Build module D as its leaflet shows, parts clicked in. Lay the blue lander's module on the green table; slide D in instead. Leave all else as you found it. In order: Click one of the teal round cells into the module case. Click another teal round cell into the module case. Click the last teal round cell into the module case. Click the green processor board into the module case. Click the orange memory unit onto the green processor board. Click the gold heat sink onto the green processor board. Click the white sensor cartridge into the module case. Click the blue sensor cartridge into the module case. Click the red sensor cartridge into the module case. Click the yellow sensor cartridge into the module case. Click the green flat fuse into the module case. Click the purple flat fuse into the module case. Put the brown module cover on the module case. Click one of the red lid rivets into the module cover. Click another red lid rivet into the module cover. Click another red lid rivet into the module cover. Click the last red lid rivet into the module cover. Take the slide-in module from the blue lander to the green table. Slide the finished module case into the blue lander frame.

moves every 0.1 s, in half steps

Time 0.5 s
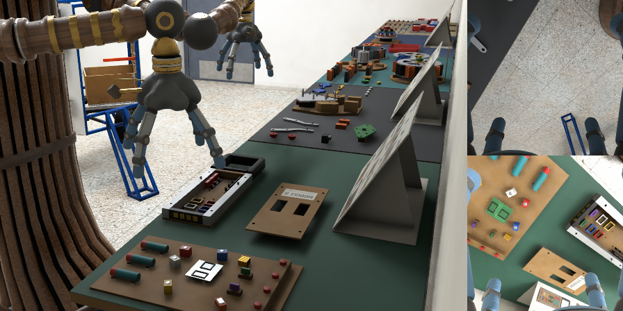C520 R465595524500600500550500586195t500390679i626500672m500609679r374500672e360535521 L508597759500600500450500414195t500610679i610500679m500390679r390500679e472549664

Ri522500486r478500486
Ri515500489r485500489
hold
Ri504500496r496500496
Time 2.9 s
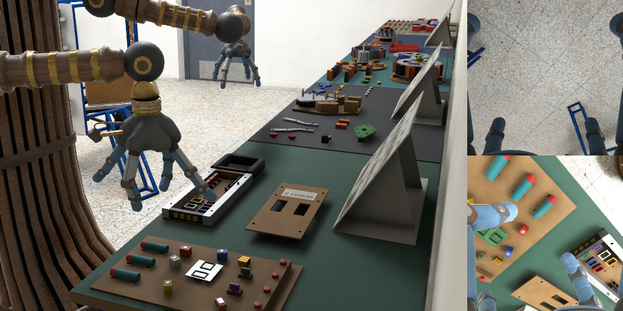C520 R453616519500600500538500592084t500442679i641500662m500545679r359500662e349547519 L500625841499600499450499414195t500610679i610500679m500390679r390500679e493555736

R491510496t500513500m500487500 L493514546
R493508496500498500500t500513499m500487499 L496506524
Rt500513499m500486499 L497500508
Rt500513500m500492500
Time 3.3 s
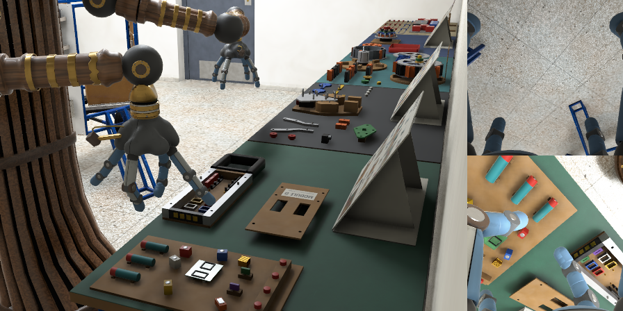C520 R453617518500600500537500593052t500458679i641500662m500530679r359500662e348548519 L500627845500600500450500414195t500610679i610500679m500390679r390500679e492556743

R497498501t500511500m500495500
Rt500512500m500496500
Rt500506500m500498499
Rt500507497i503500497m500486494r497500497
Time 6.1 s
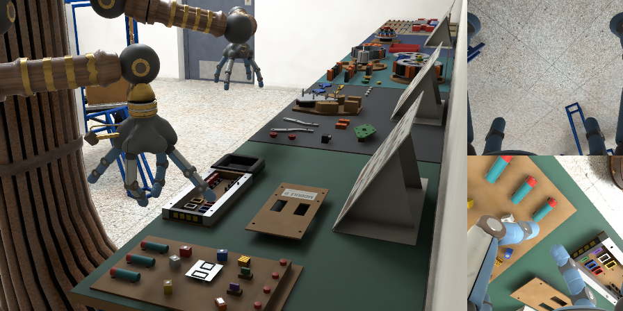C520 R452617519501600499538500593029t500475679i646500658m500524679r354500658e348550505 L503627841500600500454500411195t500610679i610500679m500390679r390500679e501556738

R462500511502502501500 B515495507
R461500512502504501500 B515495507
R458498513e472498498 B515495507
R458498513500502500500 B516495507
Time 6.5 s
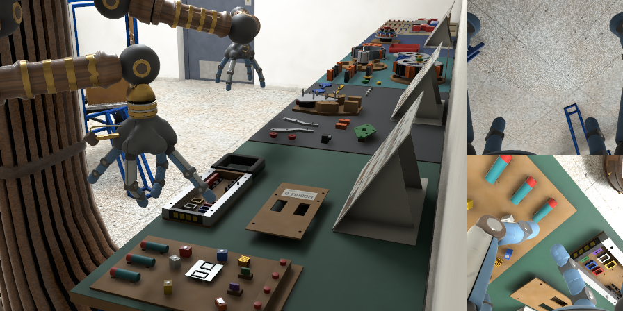C520 R452617519501600500538500593029t500475679i646500658m500524679r354500658e349551500 L505627839500600500456500410195t500610679i610500679m500390679r390500679e505556736

R460498514500502500500 B516495507
R459500511502504501500 B516495507
R459500511 B516495507
R458500513502502501500 B516495507
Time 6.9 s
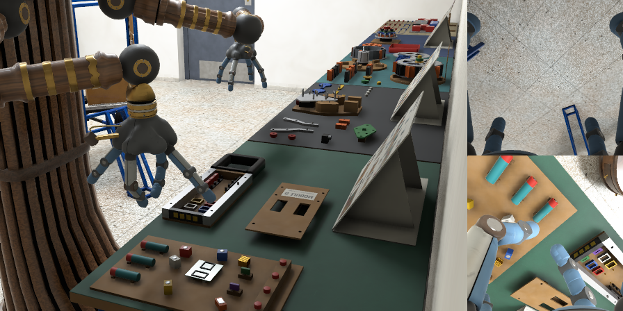C520 R452617518501600500538500593029t500475679i646500658m500524679r354500658e350552494 L506627838500600500458500409195t500610679i610500679m500390679r390500679e509556734

R460500514501502503500 B516496507
R460498514499504502500 B515496507
R461498512e468498501 B515495507
R461500512502502501500e468498501 B515495507
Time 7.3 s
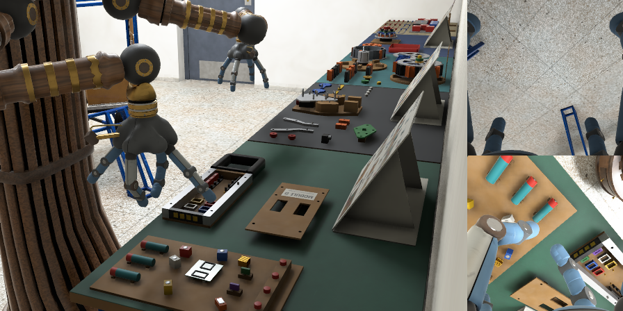C520 R452617519500600499538501593029t500475679i646500658m500524679r354500658e351553490 L508627836500600500460500408195t500610679i610500679m500390679r390500679e513556733

R462500511502502501500 B515496507
R463500512502502501500 B514496507
R465498513500502500500 B514495506
R466498511500502500500 B513496506
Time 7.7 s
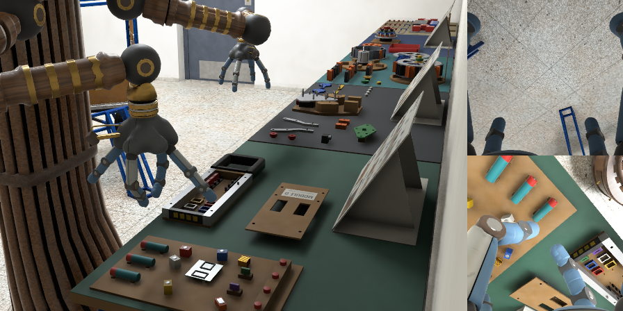C520 R452617519501600499538500593029t500475679i646500658m500524679r354500658e353553486 L510627834500600500462500407195t500610679i610500679m500390679r390500679e516556731

R466500508 B512496506
R469500511502502501500 B512496505
R472498510 B511497505
R474500507500502500500 B510497505
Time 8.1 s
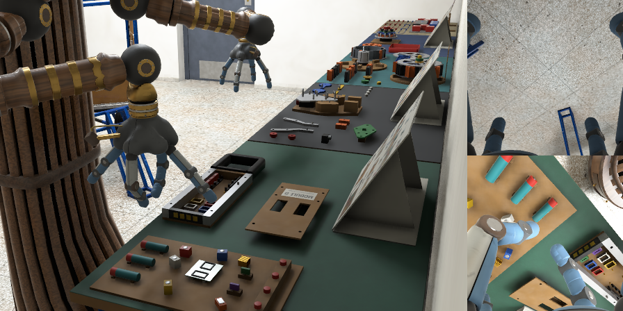C520 R453617519500600500537500593029t500475679i646500658m500524679r354500658e354554483 L511627833500600500464500407195t500610679i610500679m500390679r390500679e519556730

R476500508500502500500 B510497504
R476498508500502500500 B509497504
R478500507 B507498504
R481500504 B507498503
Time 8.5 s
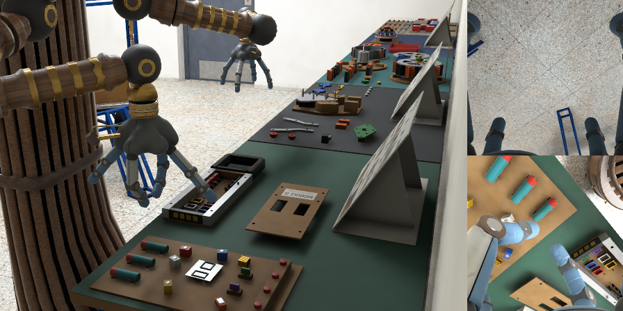C520 R452617519500600500537500593029t500475679i646500658m500524679r354500658e355555481 L512627833500600500465500406195t500610679i610500679m500390679r390500679e522556730

R483498503502502501500 B506498502
R488498504 B505498502
R488500504 B504499502
R489500502
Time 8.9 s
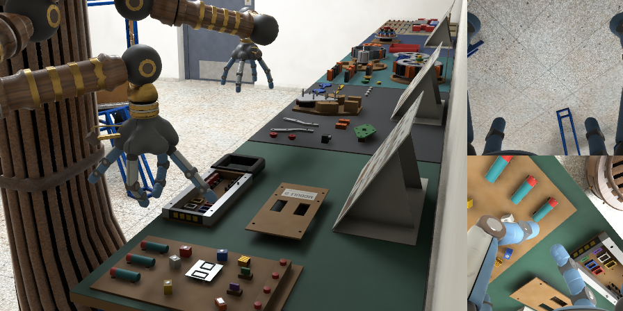C520 R453617518500600500537500593029t500475679i646500658m500524679r354500658e356555480 L512627832500600500465500406195t500610679i610500679m500390679r390500679e523556729

B501499501
R494498501
hold
hold
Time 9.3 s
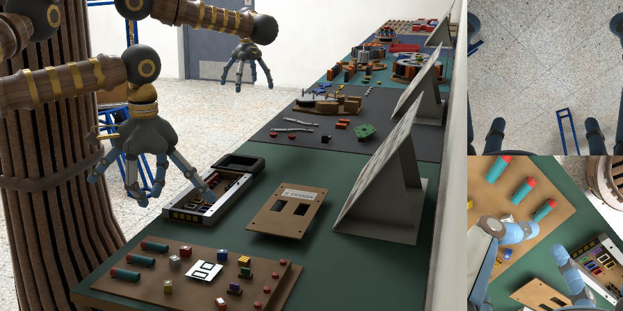C520 R452617518500600500537500593029t500475679i646500658m500524679r354500658e356555480 L512627832500600500465500406195t500610679i610500679m500390679r390500679e523556729

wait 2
L497496501
R497500501e502498501 L497490501e501492498
Re502494501 L498484499e499486497
Re501490503 L498478499e499480497
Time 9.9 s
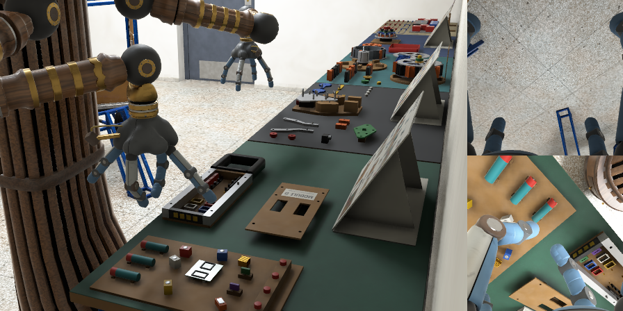C520 R452617519500600500537500593029t500475679i646500658m500524679r354500658e355555480 L512625832500600500465500406195t500610679i610500679m500390679r390500679e523554729

R498502499e501490503 L497474501e499476497
Re501488506 L497470501e501472498
Re501486506 L498466499e501468498
Re501482506 L498462499e501464498
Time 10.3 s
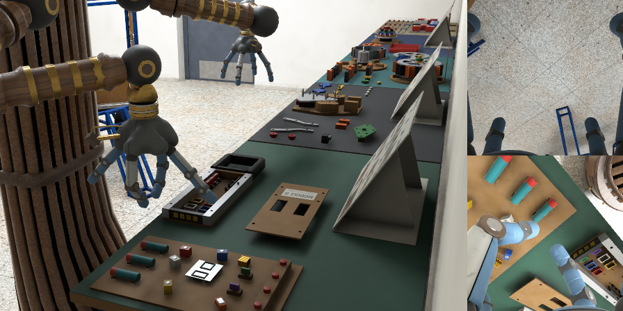C520 R452617518500600500537500593029t500475679i646500658m500524679r354500658e355552481 L512619832500600500465500406195t500610679i610500679m500390679r390500679e523548729

Re500482507 L497460501e501462498
Re500480507 L497458501e501460498
Re500480507 L498458499e499460497
Re500478507 L498458499e499460497
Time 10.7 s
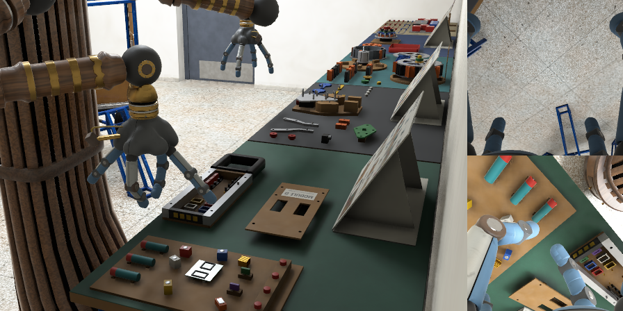C520 R452617519500600500537500593029t500475679i646500658m500524679r354500658e354547483 L512610832500600500465500406195t500610679i610500679m500390679r390500679e523539729

Re500478507 L497460501e499460497
Re501482506 L497464501e501464498
R497498501e501484506 L498468499e501470498
R498496499e501484506 L498470499e499474497
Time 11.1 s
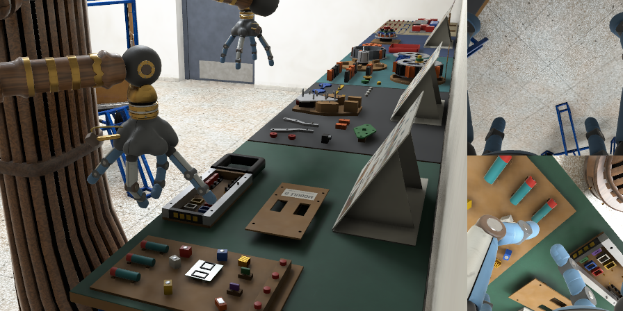C520 R452617519500600500537500593029t500475679i646500658m500524679r354500658e354543484 L512601832500600500465500406195t500610679i610500679m500390679r390500679e523530729

Re502486504 L497474501e501476498
Re503492502 L496480499e501482498
L498486499e501490498
L498492499
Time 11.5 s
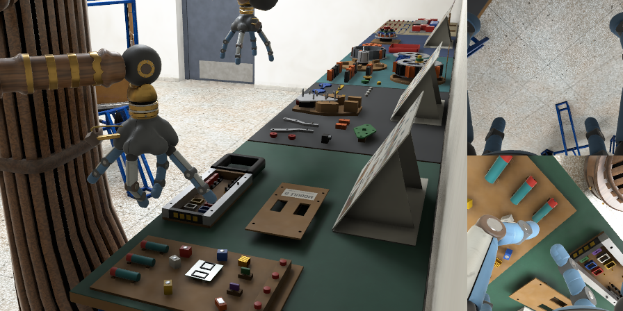C520 R452617518500600500537500593029t500475679i646500658m500524679r354500658e354540485 L512597832500600500465500406195t500610679i610500679m500390679r390500679e523526729

R497498501
hold
hold
R498512499
R498528499
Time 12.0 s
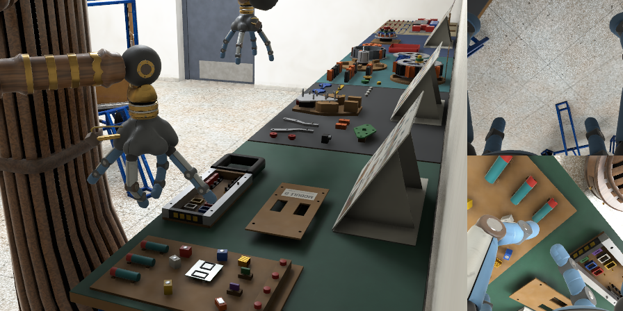C520 R452618518500600500537500593029t500475679i646500658m500524679r354500658e354541485 L512597832500600500465500406195t500610679i610500679m500390679r390500679e523526729

R498546499
R498562499
R498570499
R500566500
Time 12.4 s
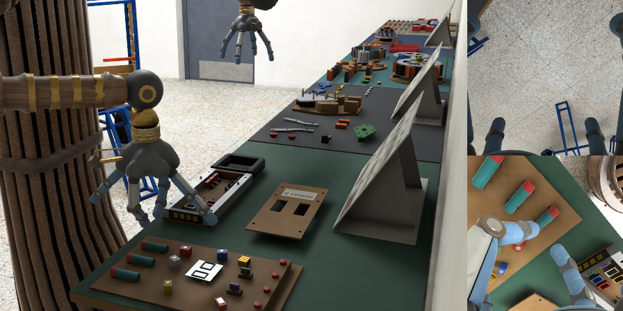C520 R452629518500600501537500593029t500475679i646500658m500524679r354500658e354547488 L512597832500600500465500406195t500610679i610500679m500390679r390500679e523526729

R498550499
R497532501
R497514501
R498504499
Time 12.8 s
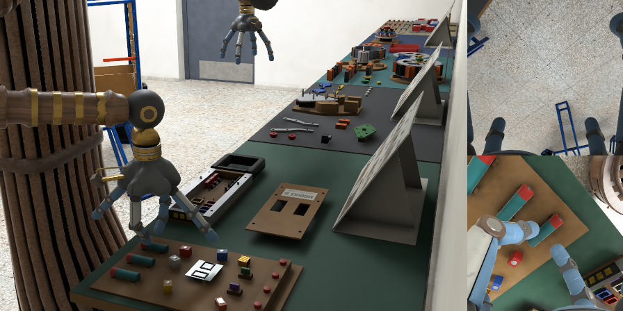C520 R453640518500600500537500593029t500475679i646500658m500524679r354500658e354550489 L512597832500600500465500406195t500610679i610500679m500390679r390500679e523526729

R498500499
hold
hold
R498510499
R500520500498502499500
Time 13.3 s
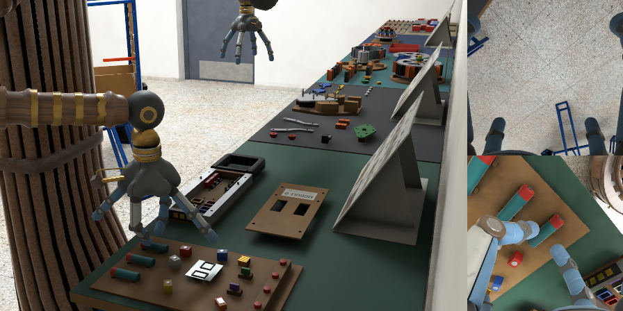C520 R453640518500600500537500593029t500475679i646500658m500524679r354500658e354551489 L512597832500600500465500406195t500610679i610500679m500390679r390500679e523526729

R499520502
R497518501t500503500m500498500
R498516499t500505500m500495500
R498514499t500505500
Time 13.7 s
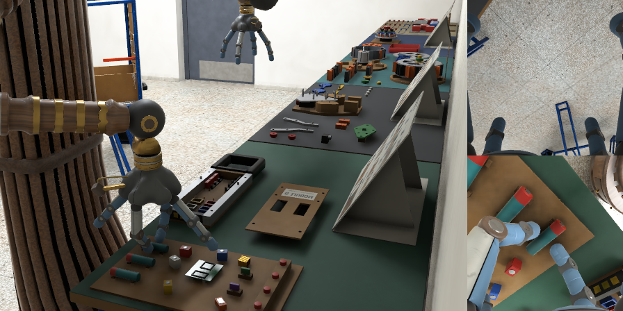C520 R453645518500600500538500592027t500477679i646500658m500523679r354500658e354553491 L512597832500600500465500406195t500610679i610500679m500390679r390500679e523526729

Rt500505500m500495500
Rt500505500m500495500
Rt500505500m500495500
Rt500505500m500494500
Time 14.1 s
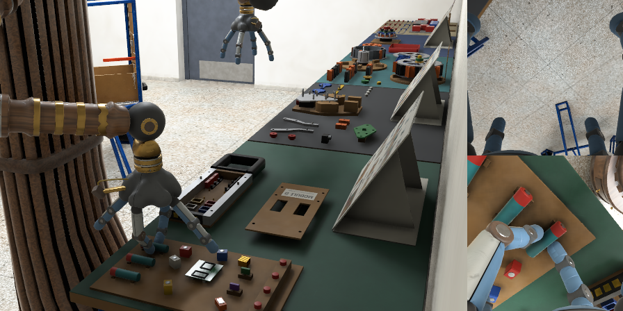C520 R453646518500600500538500592015t500483679i646500658m500518679r354500658e354553491 L512597832500600500465500406195t500610679i610500679m500390679r390500679e523526729

Rt500503498m500495497
Rt500507495i494500505m500488492r506500505
Rt500511493i493500506m500482488r507500506
R499484502t500512493i492500506m500482489r508500506
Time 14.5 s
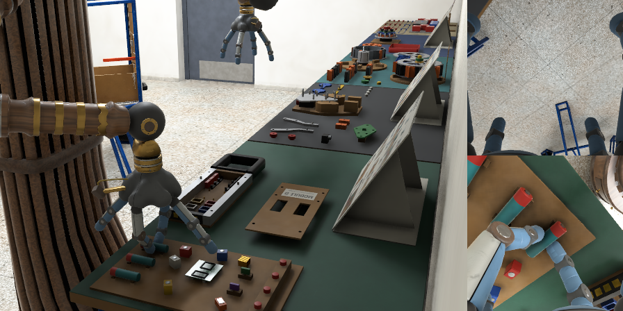C520 R453646518500600499538500592012t500485679i642500661m500516678r358500661e354553491 L512597832500600500465500406195t500610679i610500679m500390679r390500679e523526729

R500466507i492500506r508500506
R508456524506498499500i492500506r508500506
R518456545509498497500i492500505r508500505
R527470568514500493500i492500505r508500505
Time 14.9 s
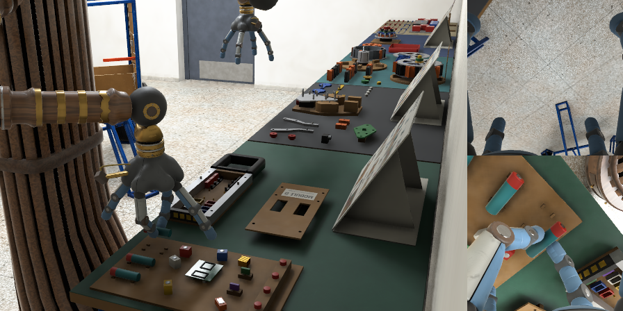C520 R454639522501600502537498593012t500485678i634500667m500516678r367500667e356552490 L512597832500600500465500406195t500610679i610500679m500390679r390500679e523526729

R533486584520500492500i492500505r508500505
R537494589522500493500i492500505r508500505
R537496592522500493500i491500505r509500505
R537498592520500492500
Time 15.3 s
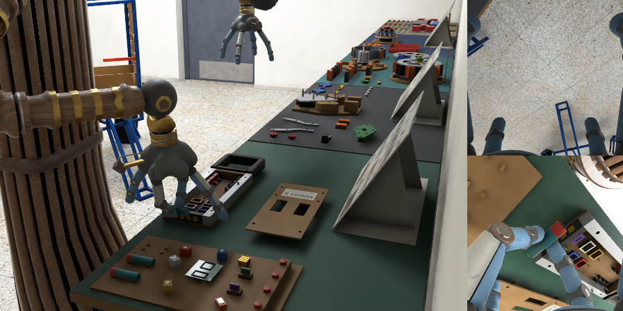C520 R464636544507598518537481591012t500485678i622500674m500516678r378500674e362560494 L512597832500600500465500406195t500610679i610500679m500390679r390500679e523526729

R537498592521500490500
R536498591521502490500i496500501m500483490r504500501
R534498590521502490500
R536498591521500490500
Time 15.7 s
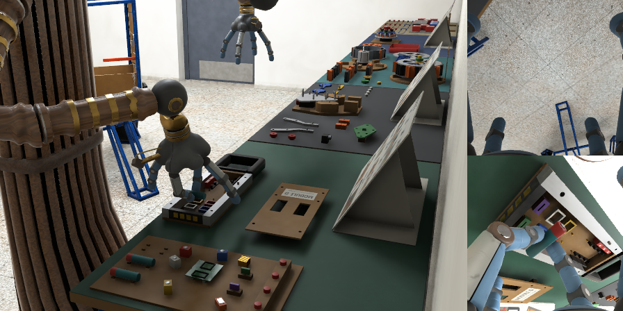C520 R473635566514593533536464586012t500485678i616500676m500516678r384500676e368570500 L512597832500600500465500406195t500610679i610500679m500390679r390500679e523526729

R536498591520500492500
R536498591520500492500e528548545
R537498589521500490500
R536498591522500488500
